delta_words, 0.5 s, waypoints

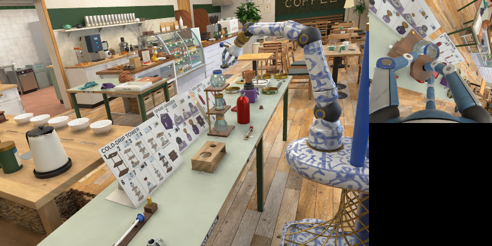R 203 267 1597, -52 70 49, 35 -35 87, 40, tips 0 -38 146, -6 -3 140, -34 20 147. Base. Camera 1535, -4 36 93, 99 12 0

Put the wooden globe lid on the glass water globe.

R right 15 up 12 away 31 cw 3 close 15t500511497i499500499m511485496 B500500500
